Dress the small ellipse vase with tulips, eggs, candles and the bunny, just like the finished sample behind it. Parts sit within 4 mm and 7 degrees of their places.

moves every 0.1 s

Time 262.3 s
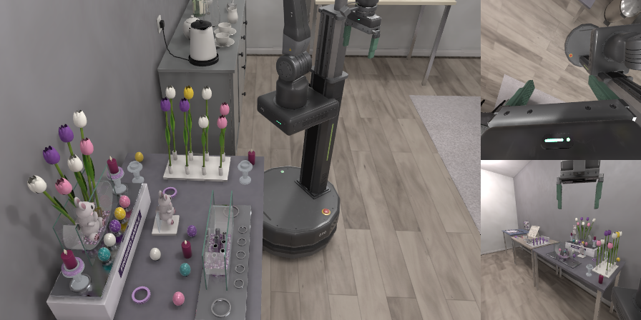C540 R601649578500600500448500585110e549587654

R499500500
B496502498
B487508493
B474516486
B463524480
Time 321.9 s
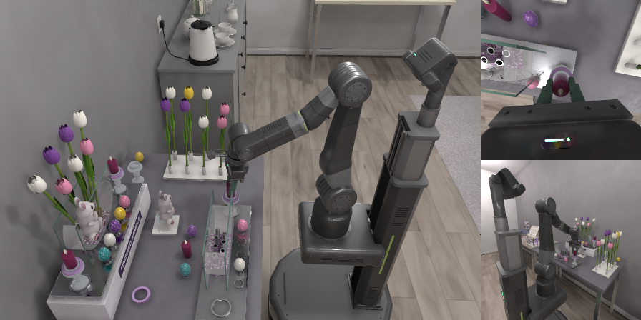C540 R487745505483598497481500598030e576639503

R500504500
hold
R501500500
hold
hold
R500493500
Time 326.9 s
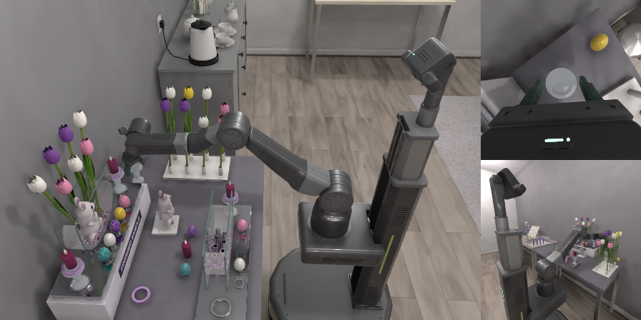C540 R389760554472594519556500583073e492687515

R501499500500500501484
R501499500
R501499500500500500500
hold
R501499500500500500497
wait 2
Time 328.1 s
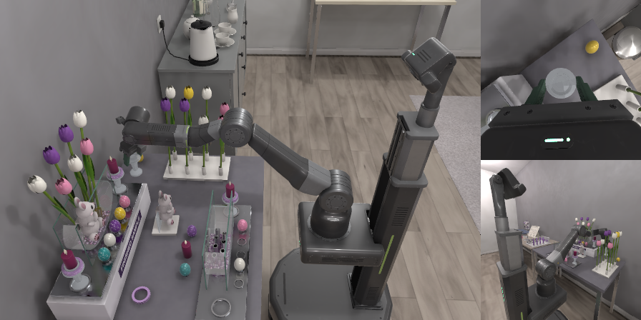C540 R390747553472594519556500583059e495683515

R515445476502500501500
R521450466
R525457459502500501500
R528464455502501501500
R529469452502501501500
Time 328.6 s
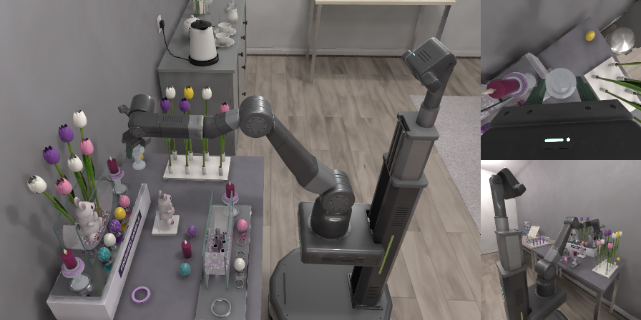C540 R403721532470593523557498582059e509666504

R530473450502500501500
R529476448
R527479446501500500500
R526481445501500500500
R525483444
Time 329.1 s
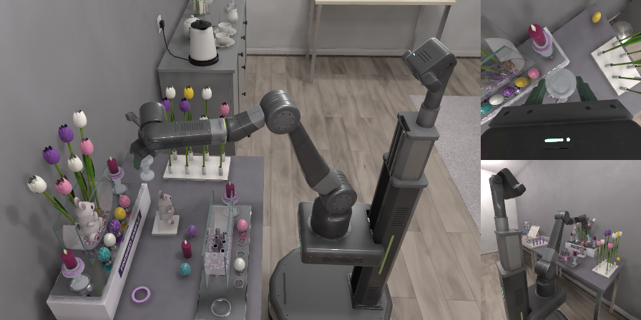C540 R417710502469592526557496582059e526655493

R524484442500500501500
R522486441499500501500
R521488441
R520490441
R519490440499499501500
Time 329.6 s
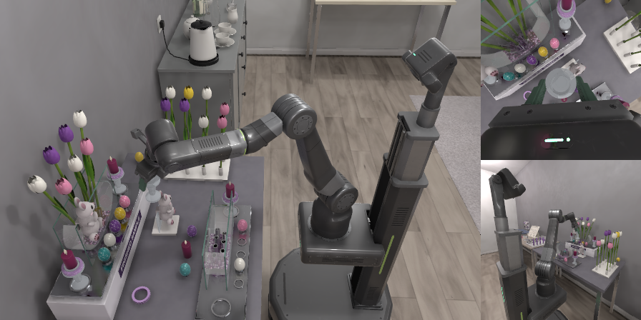C540 R428703470468591525557497582059e535652482

R520491440498499501500
R521492440
R523493441498500500500
R526494443498500500500
R531494446498500499500
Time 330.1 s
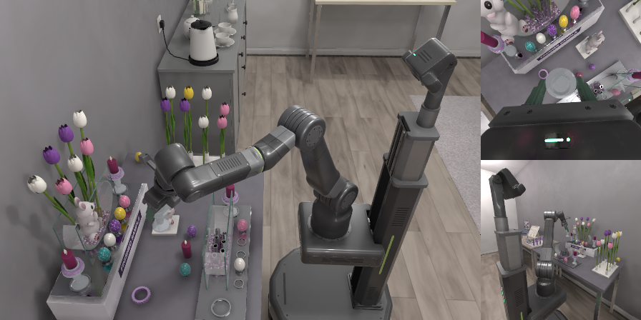C540 R440700437467592522556500583059e539653470

R536496448498499499500
R542498453498499499500
R548500460
R550508469499500498500
R549518477499500498500
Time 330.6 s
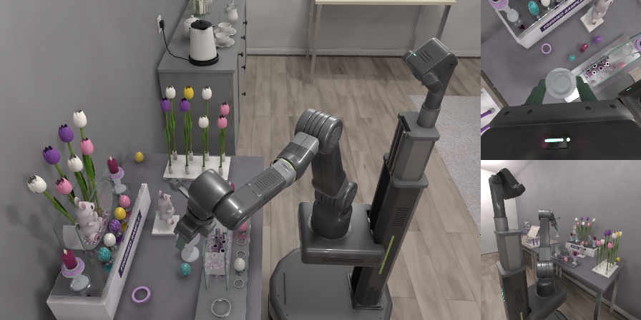C540 R464702414469593520556501583059e549652464

R541534484499500498500
R533547488499500498500
R523557491
R516559494
R510559497
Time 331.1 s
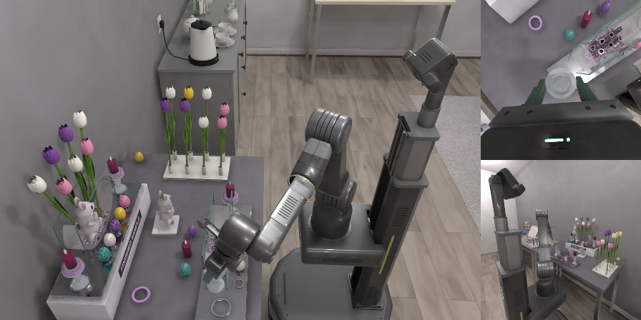C540 R478730408471594519556500583059e555650463

R506556499
R503548500500500499500
R502537501
R501524501
R501514501
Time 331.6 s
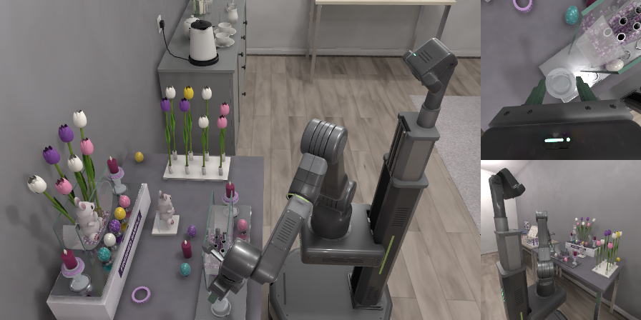C540 R479752408472594520556500583059e552654457

R501505501
hold
hold
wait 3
R500499502
hold
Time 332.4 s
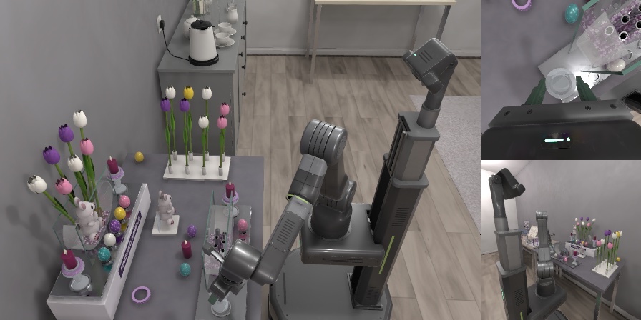C540 R479753408472594519556500583059e551655456

hold
hold
R501503500
R501507501499500501500
R501508501
R501507501500500500513
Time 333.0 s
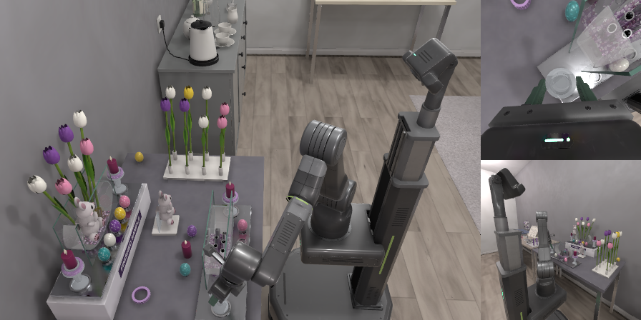C540 R479755408471594519556501583059e551655456

R501505501
R500502501
hold
hold
hold
R500492501
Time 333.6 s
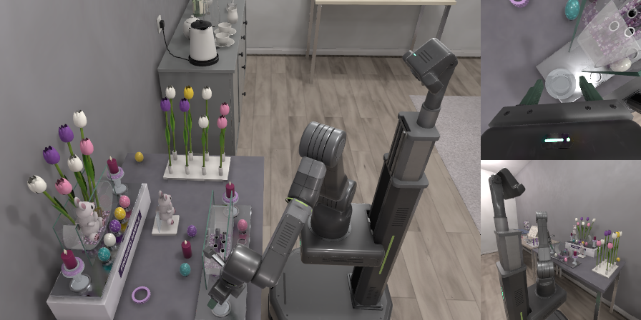C540 R479757408472594519556500583072e550656455

R500484501
R499475500500498500500
R496469499500495499500
R483463496500490497500
R467462493501486495503
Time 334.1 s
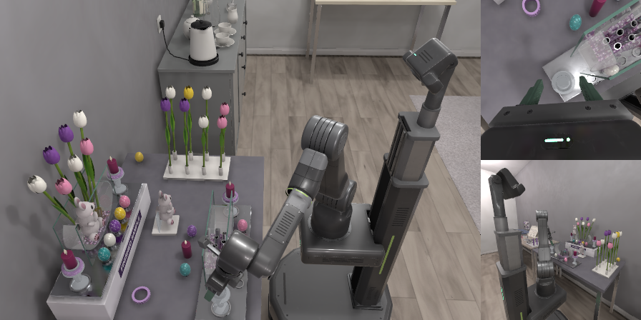C540 R476743407472594517549499587072e551653459

R453469492501483494500
R445478494501480494504
R442491500500477495500
R441502507499475495506
R443513514498475496500
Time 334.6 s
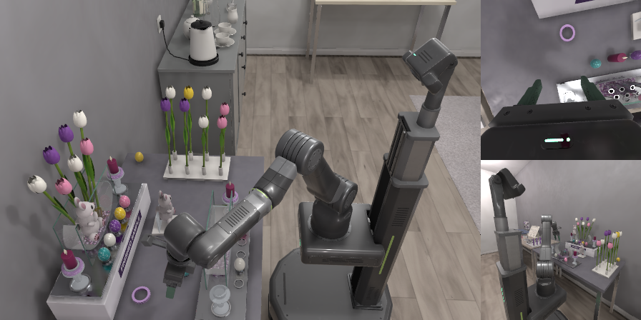C540 R447734406478597508512495599078e534663455

R446521518497475497500
R452529521498476498500
R457535522498478498500
R465540521499481499500
R473542520499484499500
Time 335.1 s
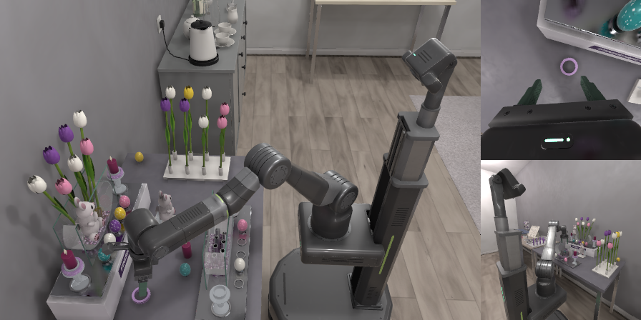C540 R421751417483598496470499595078e514676457

R484539514499488499500
R491533508499492500500
R497522504500495500500
R500513502
R501505501
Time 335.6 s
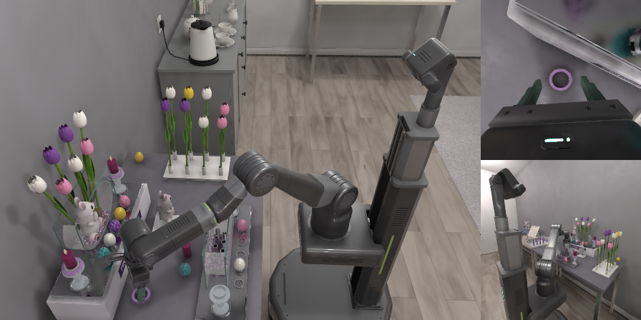C540 R416767421485599493456500590078e507683458

R501501500
hold
hold
R501504501
R501509500499500501496
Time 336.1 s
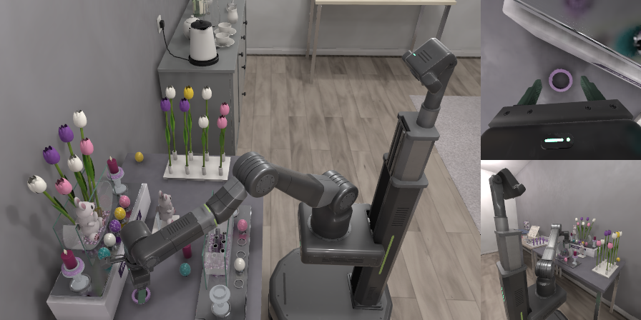C540 R416769421485599492456500590078e507683457

R502515500
R502517500500500500491
R501514500
R501509500
hold
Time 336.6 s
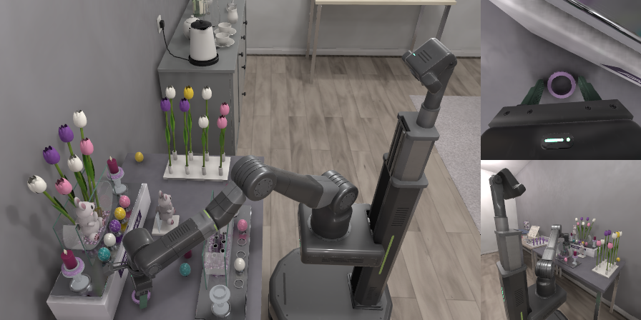C540 R416777420484598492456500590069e506685456

hold
R501499501
R501499501500500501483
hold
hold
hold
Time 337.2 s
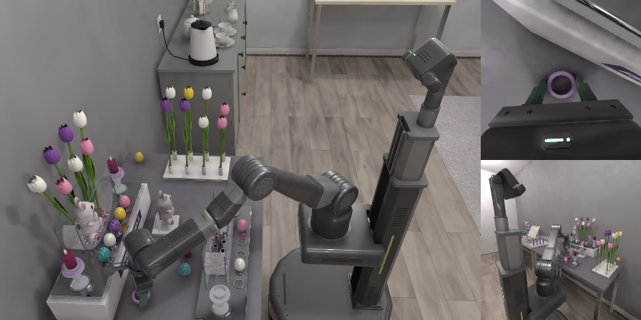C540 R416777420484598492456500590055e506685456

hold
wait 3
R501492501500500500497
R502482501
R507468498500499500500
R514456495500498500497
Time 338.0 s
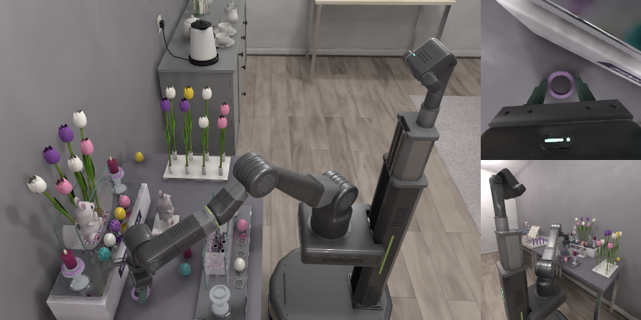C540 R417770420484598492456500590055e508682457

R525450491500498501497
R535450489500498501497
R542453486500497501497
R545457486500496500497
R550463486501495500497
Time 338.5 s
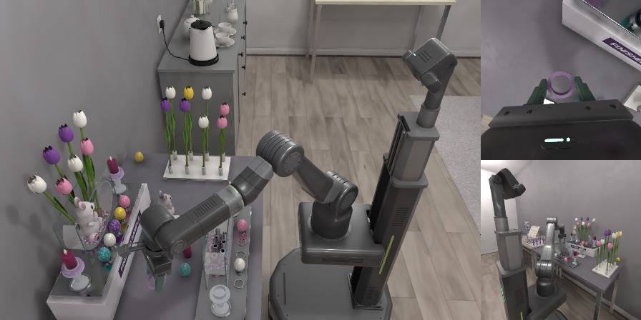C540 R433746414482598491452499588055e526665460

R555469487501494499497
R560478489501492499497
R561487492501491498497
R559502495500492498497
R553516498499493499497
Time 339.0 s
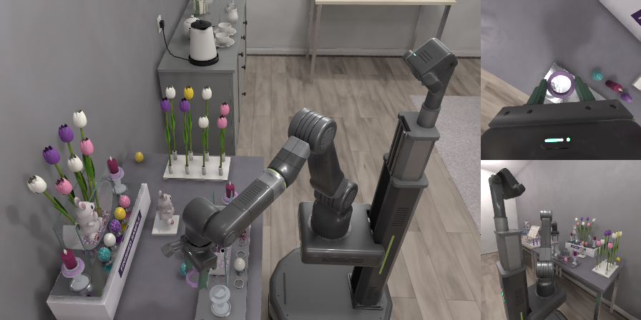C540 R467735407485598490439499580055e547652466

R540524500499494499500
R525526501499496500497
R511522501499498500500
R504514501
R501506501
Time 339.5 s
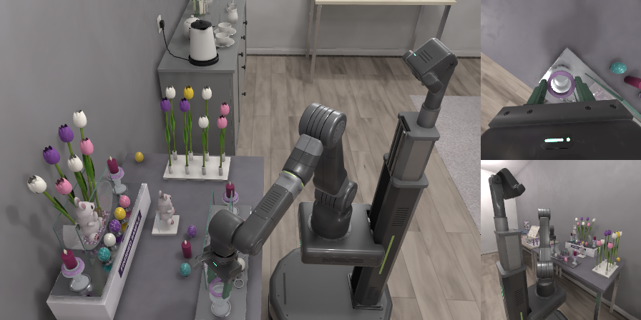C540 R479747407486598488434500575055e552650467

hold
R500499501
hold
R500500501
R500503501501500499500
R500506501
R500508501
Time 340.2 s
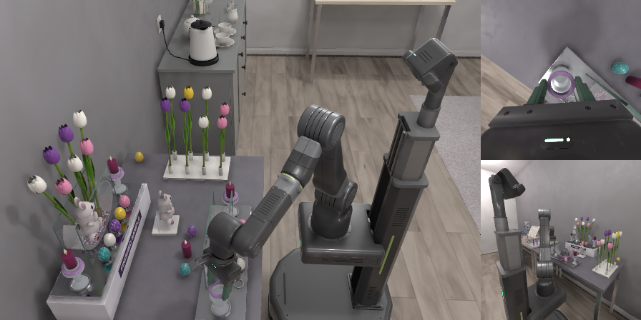C540 R479749407487599489434500575055e551650466

R501509501
R501509501
R501508501500500500513
hold
hold
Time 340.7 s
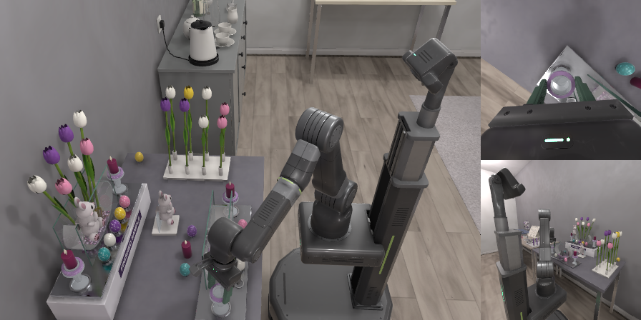C540 R479754407487599489434500576055e550651465

R500499501
hold
hold
hold
R501492500
R501483501
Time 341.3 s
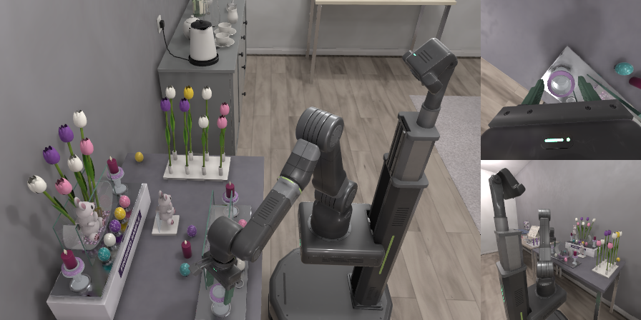C540 R479752407487599489434500576068e550651465

R500471501
R499461502500499500496
R496450506
R491443512501498499500
R482447521502496499500
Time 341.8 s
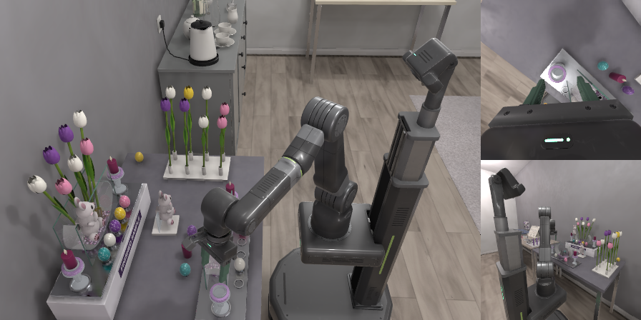C540 R476727411488599490432500574064e554647472

R474459531502495498497
R468478542503494497500
R466495550504493497497
R468511554504493496500
R471521554503493496496
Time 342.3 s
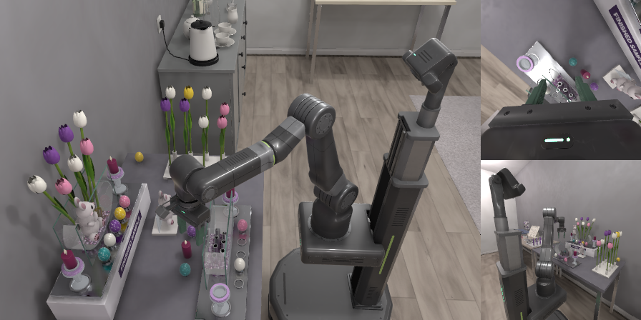C540 R459722435496600494424500565054e546648477

R475532552503493497500
R480540548503494498500
R485545540503496499500
R490548533503496499500
R494544522
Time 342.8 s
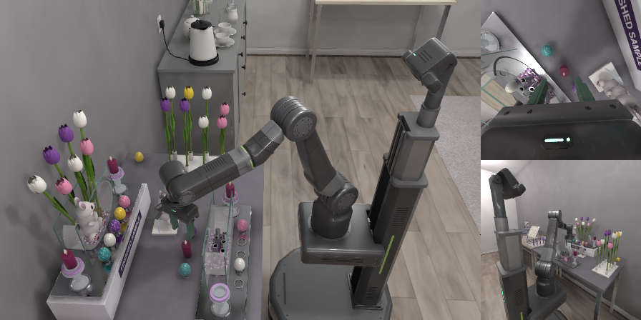C540 R450746457500600499418501557054e534653480

R497537513502498500500
R500525506
R501515502
R501506501
hold
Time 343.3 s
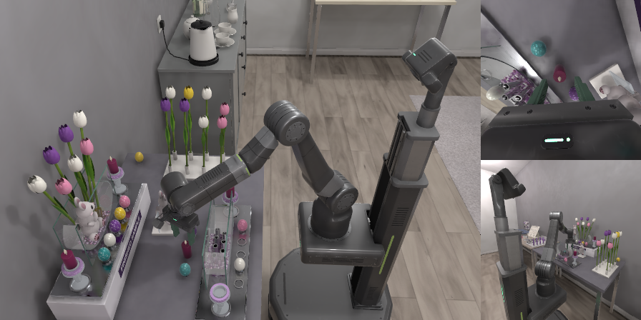C540 R449756459500600500417500556054e530655479

hold
hold
R502507500
R502516500
R502525500
R503528500499500500490
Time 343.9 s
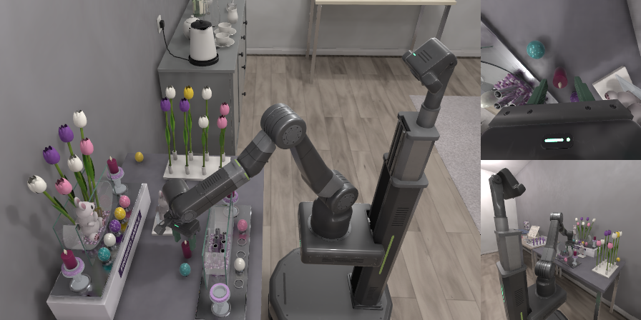C540 R450764459500600500417500556054e527657478

R503523501
R501514501
R501506501
hold
hold
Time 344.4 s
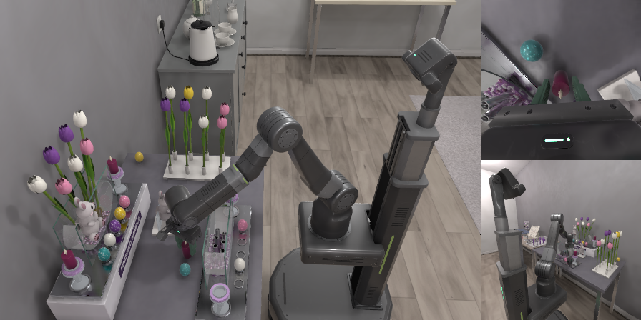C540 R450770459500600499417501556044e525659477

R501499500500500500484
hold
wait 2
R500499501500500500497
hold
R501499501
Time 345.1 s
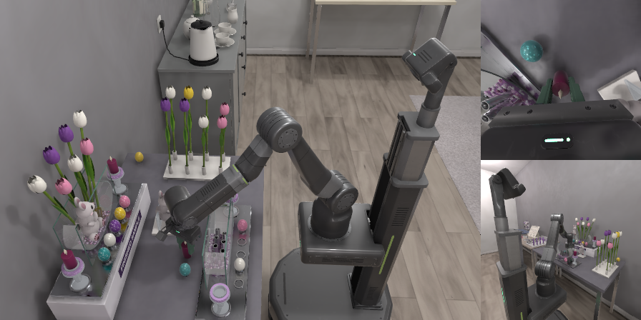C540 R450770459500600499417501556030e524659477

hold
hold
R501493500500500500497
R500484500500500500497
R500473499500500501497
R499465495500500500497
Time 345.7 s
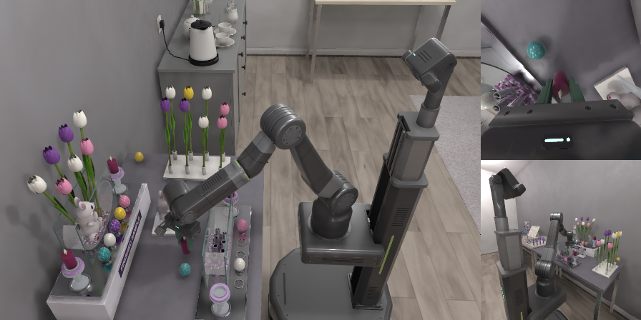C540 R450762459500600500417500556030e527657478

R496459484500499500497
R493456472500499499497
R493455463500500499497
R495458458500501499497
R504461455500500500497
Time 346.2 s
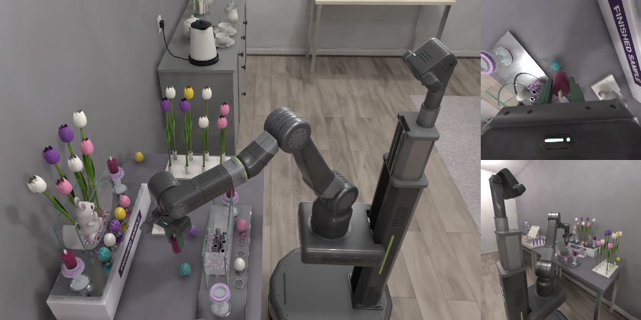C540 R446739440501600500417501556030e530657473

R513465453500500501497
R524470454
R532476455500500501500
R540486459
R546496464
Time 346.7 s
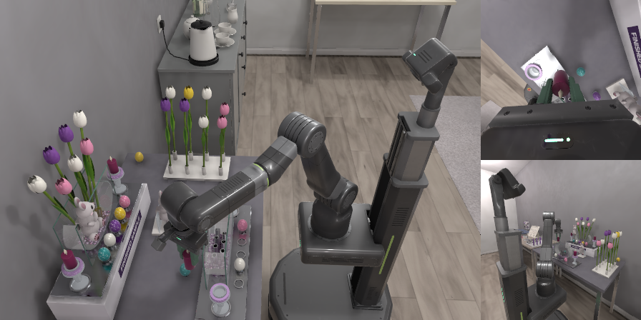C540 R462727416500600501417499556030e538655466

R548509473499500500500
R544518481
R533524489
R520526493
R509521498
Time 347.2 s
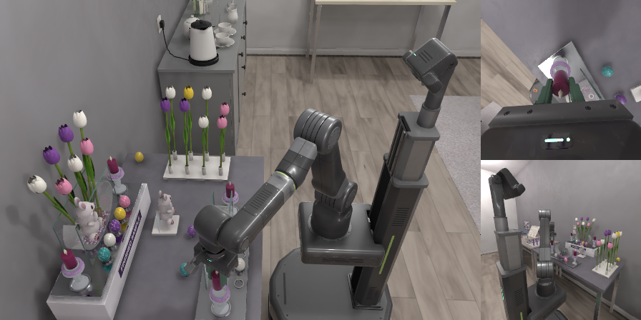C540 R479737408499600500417499556030e548652464

R503513500
R501505501499500500497
R501501501500500500497
R500499501500500500497
R500499501500500500497
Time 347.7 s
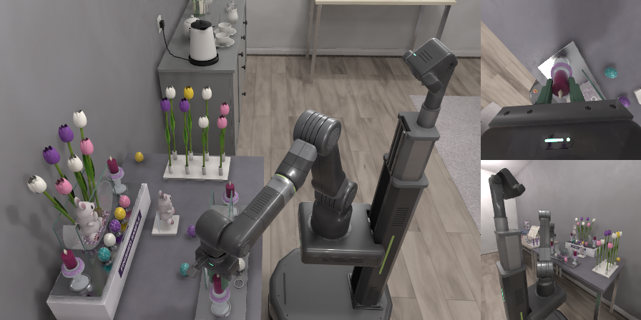C540 R480741407500600500417500556030e548652464

R501499501500500500497
R501499501500500500497
R501499501500500500497
R500499501500500500497
R500499501500500500497
R501499501500500500497
R501499501499500500497
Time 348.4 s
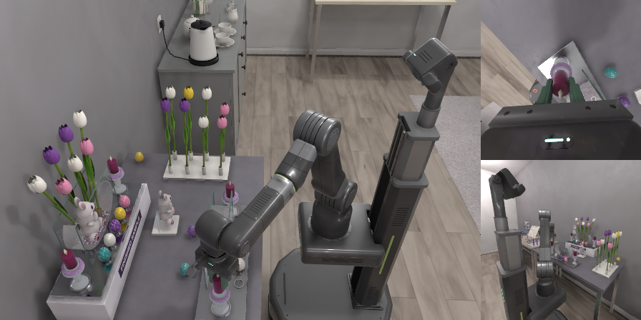C540 R480741407500600500417500556030e548652463

R501499501499500500497
R501501501500500500497
R501504502500500500497
R501507502499500500497
R501508502499500500497
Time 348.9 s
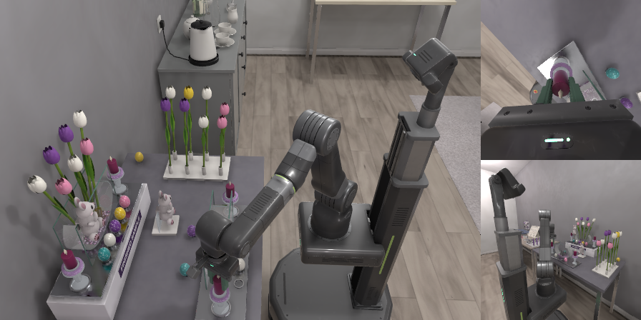C540 R480743408500600499417501556030e548652464

R501509501500500500497
R500509501500500500497
R500506501500500500515
hold
hold
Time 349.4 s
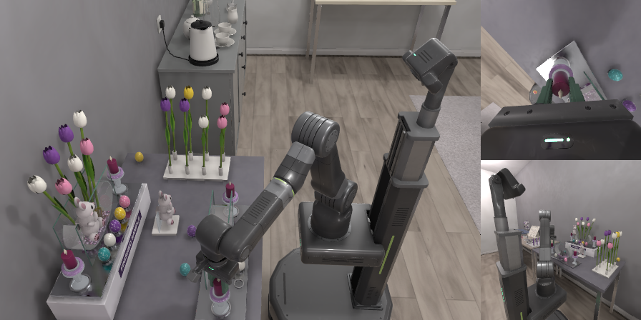C540 R480747408500600499417501556030e547653463

hold
hold
hold
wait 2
R501493501
R501485501
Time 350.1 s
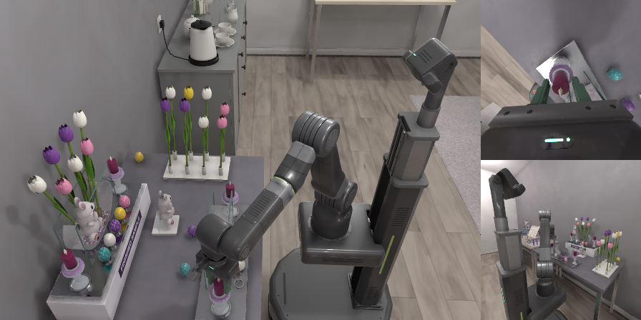C540 R480745408500600499417501556045e547653463

R501477500
R500471501500499500500
R495466502499497500500
R487463505497495499504
R472465510497492499500
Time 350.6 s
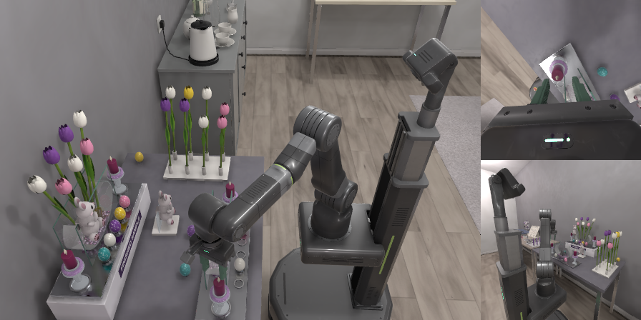C540 R476727409501600497414503551045e548651466

R459470515496489499508
R451485519495487499500
R450501524495486499504
R456518528495486499500
R464530531494486501500
